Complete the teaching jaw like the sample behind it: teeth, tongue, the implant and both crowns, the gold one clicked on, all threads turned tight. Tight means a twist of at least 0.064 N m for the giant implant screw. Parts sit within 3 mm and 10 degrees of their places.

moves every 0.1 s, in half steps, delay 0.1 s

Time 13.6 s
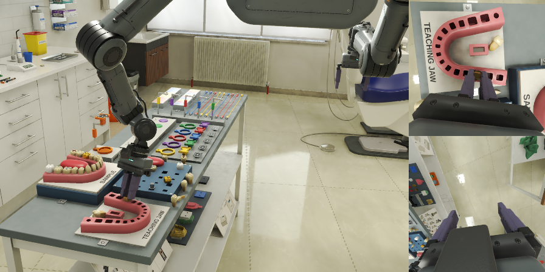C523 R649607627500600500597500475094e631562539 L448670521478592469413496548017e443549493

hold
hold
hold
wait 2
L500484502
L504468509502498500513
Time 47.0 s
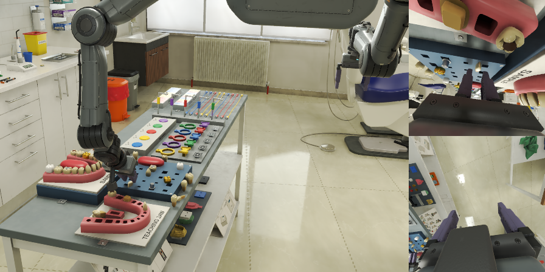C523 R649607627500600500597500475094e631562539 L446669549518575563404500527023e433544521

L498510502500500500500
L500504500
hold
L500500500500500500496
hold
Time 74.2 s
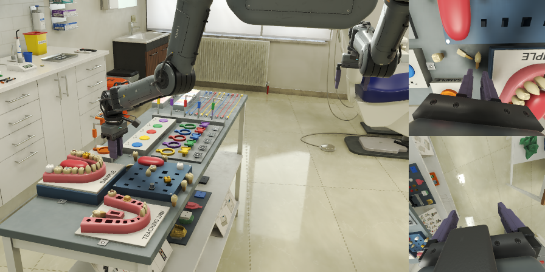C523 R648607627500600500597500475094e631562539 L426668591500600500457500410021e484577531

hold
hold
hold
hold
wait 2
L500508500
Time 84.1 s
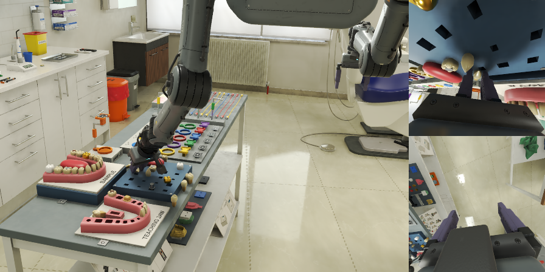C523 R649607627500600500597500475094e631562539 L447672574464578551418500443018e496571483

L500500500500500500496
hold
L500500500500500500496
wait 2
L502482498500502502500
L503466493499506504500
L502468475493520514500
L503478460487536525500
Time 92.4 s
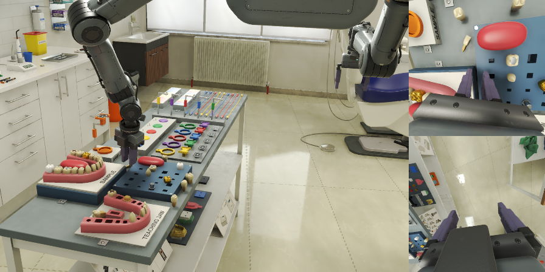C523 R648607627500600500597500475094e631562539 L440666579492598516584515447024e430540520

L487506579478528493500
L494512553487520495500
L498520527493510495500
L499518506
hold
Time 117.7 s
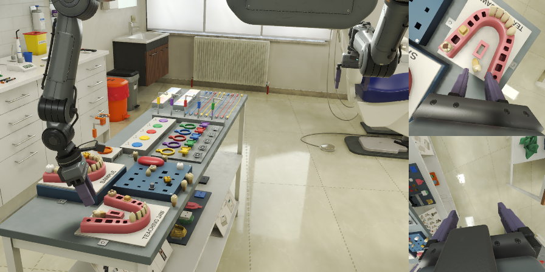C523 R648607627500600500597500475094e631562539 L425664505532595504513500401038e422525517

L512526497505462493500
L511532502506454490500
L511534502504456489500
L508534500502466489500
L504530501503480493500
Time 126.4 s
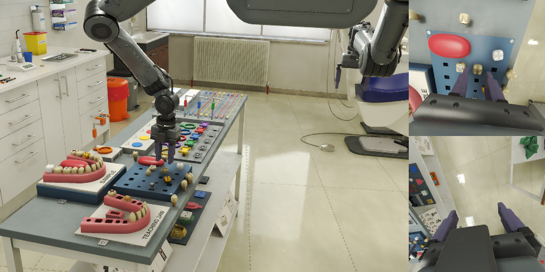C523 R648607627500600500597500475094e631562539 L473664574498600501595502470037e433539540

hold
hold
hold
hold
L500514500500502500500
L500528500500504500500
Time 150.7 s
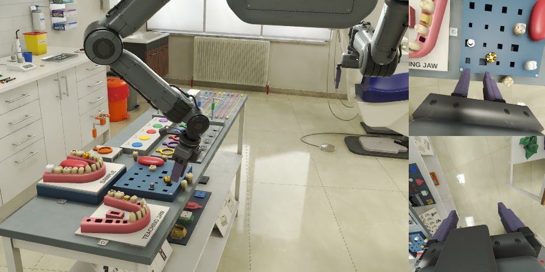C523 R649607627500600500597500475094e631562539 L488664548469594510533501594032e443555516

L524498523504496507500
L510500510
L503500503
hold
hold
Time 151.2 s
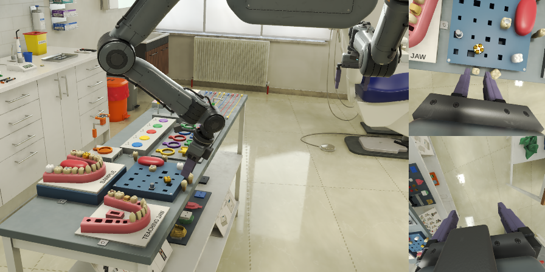C523 R648607627500600500597500475094e631562539 L493664552464593511531500595032e446558519

hold
hold
hold
L498502498
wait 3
L498514500500502500500
L498528500
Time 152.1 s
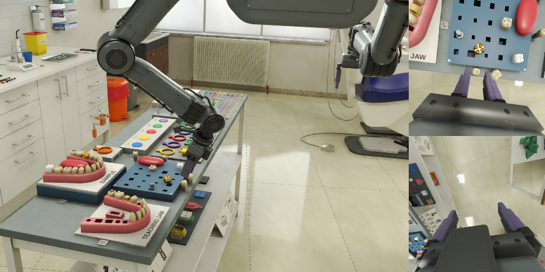C523 R648607627500600500597500475094e631562539 L492665552464593511531500595032e446558519

L496534501500502500500
L494536501500502500500
L492530502
L493522504
L496512501
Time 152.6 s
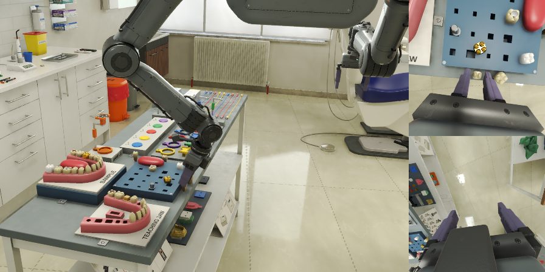C523 R649607627500600500597500475094e631562539 L491673552464593512533500595032e449561520

hold
hold
L500500500500500500496
hold
hold
hold
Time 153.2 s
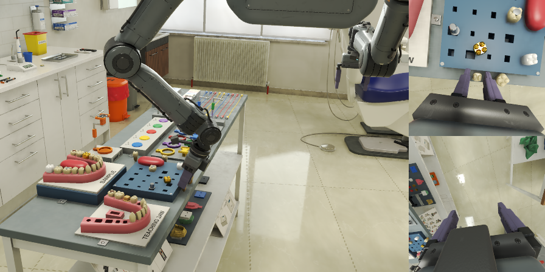C523 R649607627500600500597500475094e631562539 L490675553464593512533500595032e449561520

L500500500500500500496
hold
L500500500500500500496
hold
L500500500500500500496
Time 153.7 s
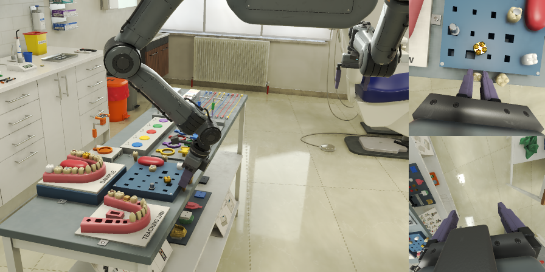C523 R649607627500600500597500475094e631562539 L490675553464593512533500595019e449561520

hold
L500500500500500500496
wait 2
L500480500
L497460497
L483446481500498500500
L471444462500496500500
L454456434500492500500
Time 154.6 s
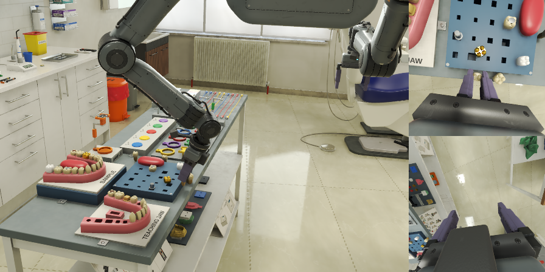C523 R649607627500600500597500475094e631562539 L488665550464593512532500595019e442554518

L440474417500488500500e452448486
L434482408500488500500e457448489
L434484408500488500500e462448494
L436484408500488500500e469452497
L436484408500488500500e472456496
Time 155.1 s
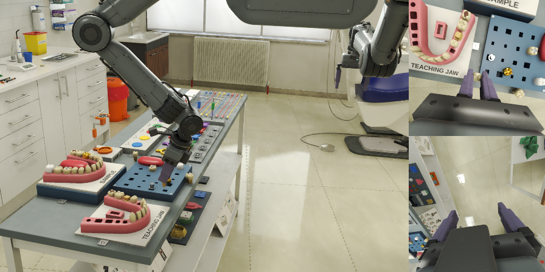C523 R649607627500600500597500475094e631562539 L474659529464593508523500597019e432543516

L434484408500488500500
L434484410500488502500
L436484410500488502500
L437488412500488500500
L446508424500490500500
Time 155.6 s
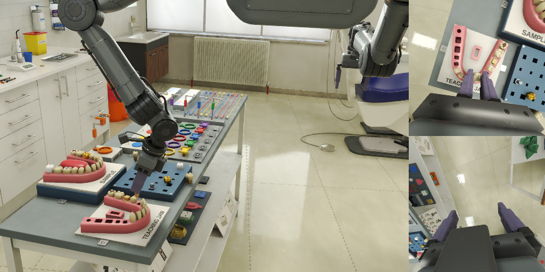C523 R649607627500600500597500475094e631562539 L454654502463593504510500600019e425530513

L458532442500494500500
L480540466498496500500
L493534487
L500520500
hold
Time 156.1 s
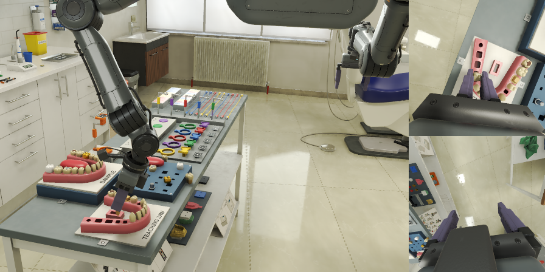C523 R649607627500600500597500475094e631562539 L446661491462593502505500600019e427533509

hold
L500500500
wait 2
L498510500500500502500
L497520503498500502500
L498522502
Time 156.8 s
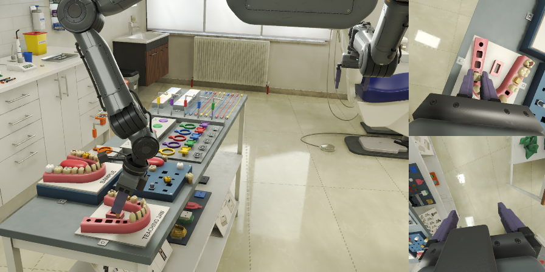C523 R648607627500600500597500475094e631562539 L446663491462592502505500600019e428535508

L498518500
L500518498
L500520500
L500520502
L500520502
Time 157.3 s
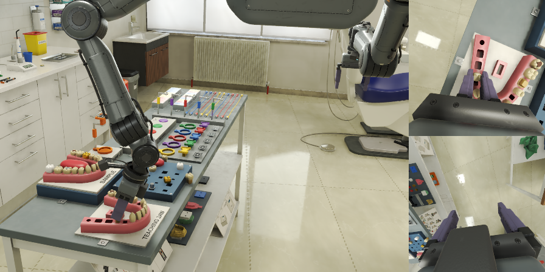C523 R649607627500600500597500475094e631562539 L446669491461592501505501600019e431539506

L500512500
L500504500
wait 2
L500500500500500500510
L500500500500500500506
hold
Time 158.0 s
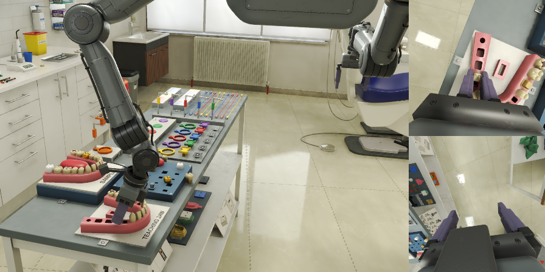C523 R648607627500600500597500475094e631562539 L446671491461592501505501600019e431540506

hold
hold
hold
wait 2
L501482504500502500500
L503466512500506500506
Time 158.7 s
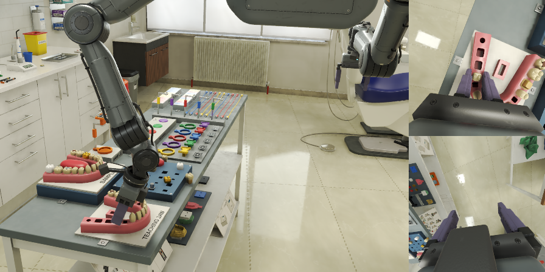C523 R649607627500600500597500475094e631562539 L446671491461592501505501600025e431539506

L507470539497518497500
L514482569494532491500
L520492596493542489500
L523498610493550489500
L526500615493554489500
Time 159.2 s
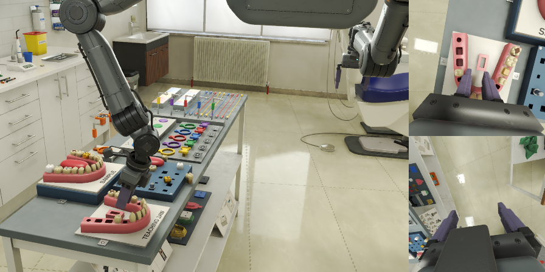C523 R648607627500600500597500475094e631562539 L449665505467594506527504596031e427534515

L524500616495554489500
L525500617498554490500
L524498616500554492500
L526498615501554494500
L524498616503554493500
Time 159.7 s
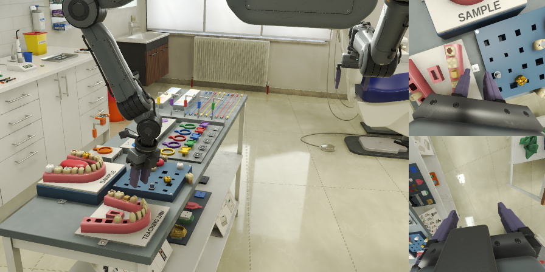C523 R649607627500600500597500475094e631562539 L456665540483597517575502566031e426530530

L524498616503554495500
L524498616505554497500
L524498616508554498500
L526498613508554498500
L524498616510554500500
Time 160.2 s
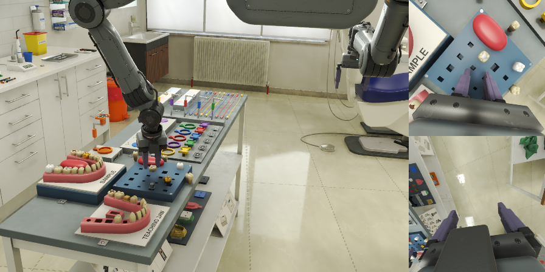C523 R649607627500600500597500475094e631562539 L463664572497596527598498519031e428532538

L524498614513554501500
L523498601513548501500
L520496588511540502500
L514498562509528502500
L509498539506518501500
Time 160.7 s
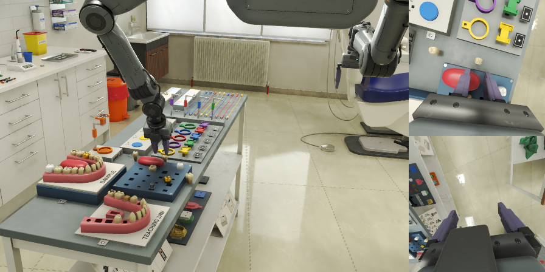C523 R649607627500600500597500475094e631562539 L469664599510593535597499475031e432536544

L504500516
L499500506500502500500
hold
hold
hold
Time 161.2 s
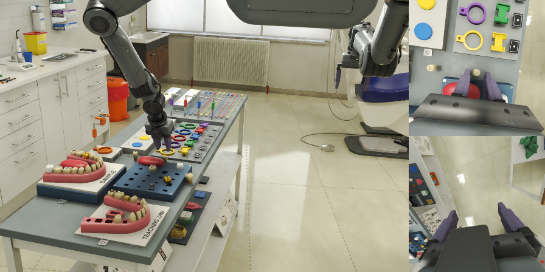C523 R649607627500600500597500475094e631562539 L470664603512593536595500470031e433536545

L500514500500498500500
L500528500
L502536502500496500500
L501536506
L502530508
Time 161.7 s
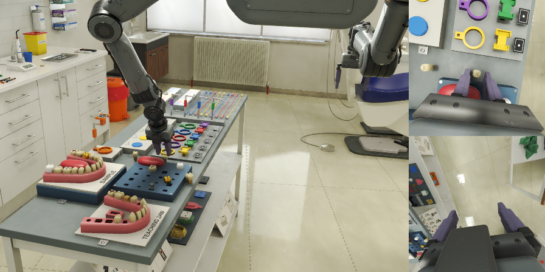C523 R649607627500600500597500475094e631562539 L470671603511593536596500472031e437542545

L502522508
hold
L500504502
L500500500
L502500500500500500496
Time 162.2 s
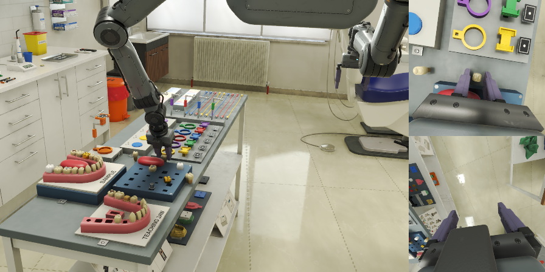C523 R649607627500600500597500475094e631562539 L471674605511593536596500472031e439545546

hold
hold
hold
hold
L500500500500500500496
hold
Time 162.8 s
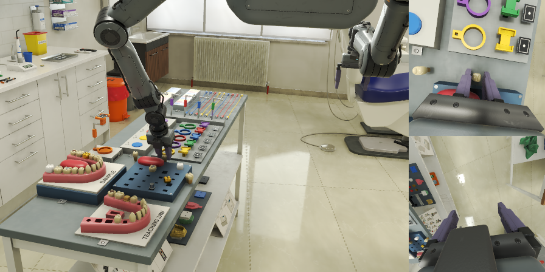C523 R649607627500600500597500475094e631562539 L471674605511593536596500472024e439545546

L500500500500500500496
hold
L500500500500500500496
hold
L500500500500500500496
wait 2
L500480500
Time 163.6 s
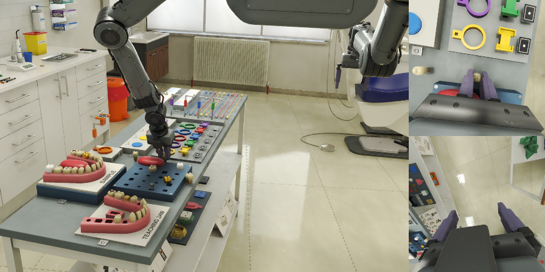C523 R649607627500600500597500475094e631562539 L471674605511593536596500472020e439545546

L500460498500498500500
L495442489500494500500
L496434472498490500500
L491446443496478499500
L487468415494466499500
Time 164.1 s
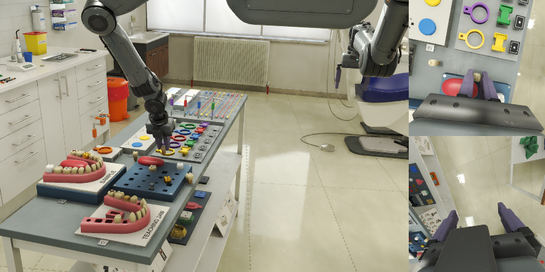C523 R648607627500600500597500475094e631562539 L470660600508593536598500478020e432535544

L486488394494458499500
L485498389494454499500
L483502387494454499500
L482502385496454501500
L484502385498454502500
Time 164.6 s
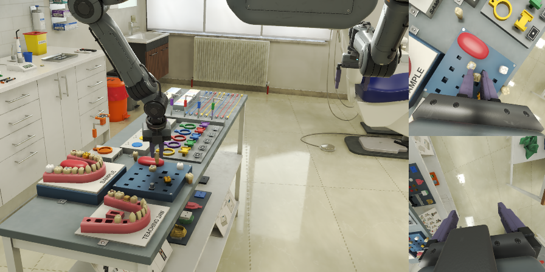C523 R648607627500600500597500475094e631562539 L465658568493595531597499523020e425527536

L484502385498454502500
L484502387500454502500
L483502387503454503500
L484502387503456503500
L485502389503456505500
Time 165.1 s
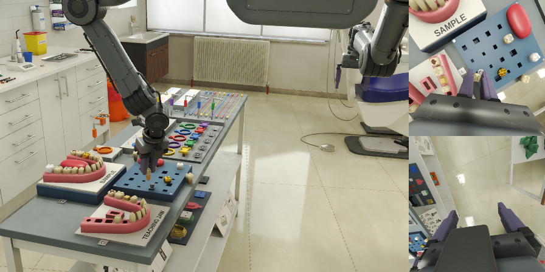C523 R649607627500600500597500475094e631562539 L460658536479594525578501563020e425531526

L485500397505460505500
L488502410505466505500
L491512443505476503500
L496522472502488502500
L498516492
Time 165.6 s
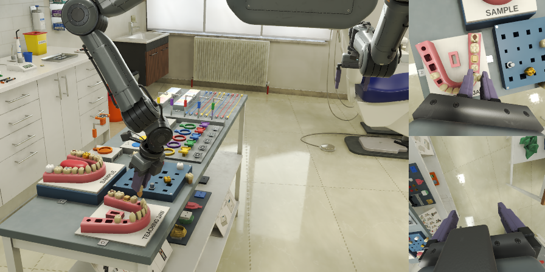C523 R649607627500600500597500475094e631562539 L457661516469593522558500581020e428537515

hold
L498500502500500500500
hold
L500500500
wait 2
L500508500502500502500
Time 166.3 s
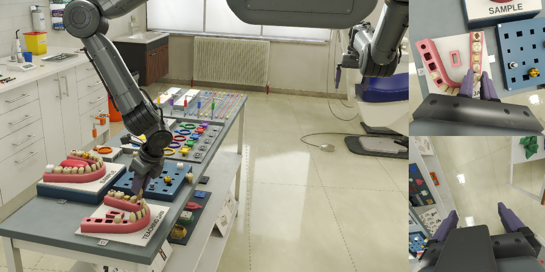C523 R649607627500600500597500475094e631562539 L457661516469593522558500581020e429537515

L500516500505498503500
L502520500503498503500
L500518500
L500516502
L500516502e507510505
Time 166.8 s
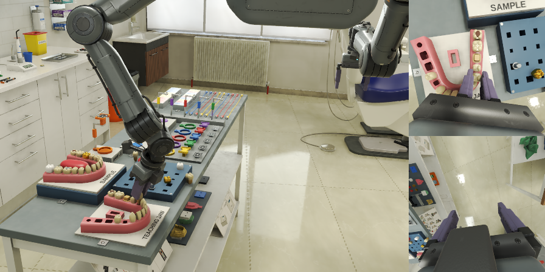C523 R648607627500600500597500475094e631562539 L457666516467592523557500582020e431542513

L500520500
L500520500
L500512500
hold
hold
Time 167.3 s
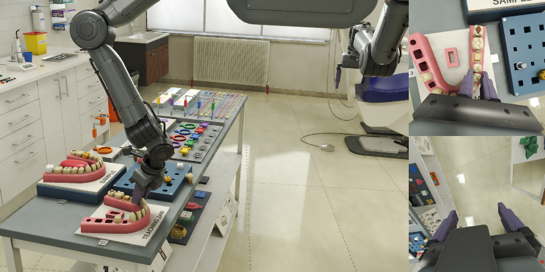C523 R649607627500600500597500475094e631562539 L457670516467592523557500582020e433544513

hold
L500500500500500500510
L500500500500500500506
hold
hold
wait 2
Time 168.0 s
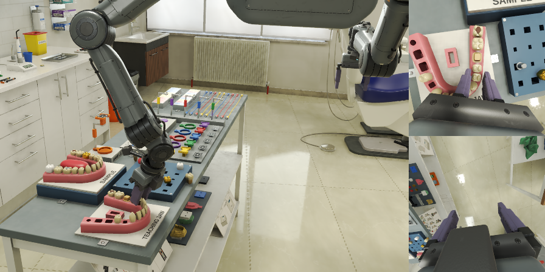C523 R649607627500600500597500475094e631562539 L457670516467592523557500582026e433544513

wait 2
L500482502
L498466511500504500506
L492470537498512498500
L488482564495522497500
L484492592495530497500
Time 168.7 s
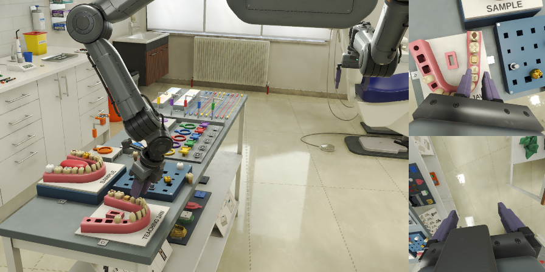C523 R649607627500600500597500475094e631562539 L456664522469592524562500578029e429538519

L481498605495534497500
L480500609495536497500
L480500609497536497500
L481500607497536497500
L482500609498536498500
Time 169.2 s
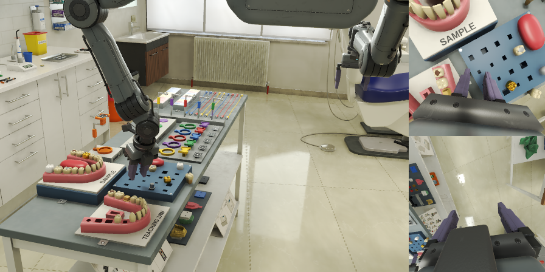C523 R648607627500600500597500475094e631562539 L451664551481594529584501554032e425529531

L480500609500536498500
L482500609500536498500
L482498609500536500500
L482498609502536500500
L481500607504536499500
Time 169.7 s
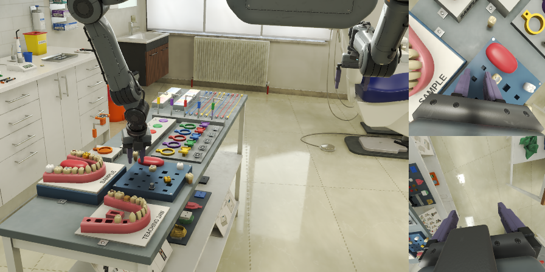C523 R648607627500600500597500475094e631562539 L447664578491594533597501525032e426528537

L481500605504536499500
L483500598504532499500
L485498586504528499500
L489500562502520502500
L492500539502512502500
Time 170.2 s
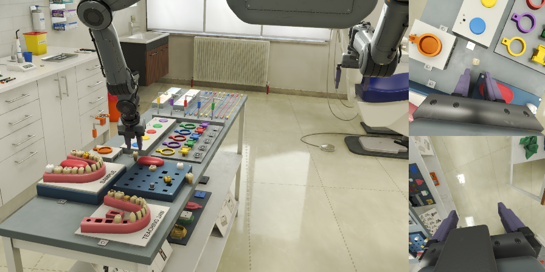C523 R649607627500600500597500475094e631562539 L442664605503593537600499493032e430532544

L498500517
L499500504500502500500
hold
hold
hold
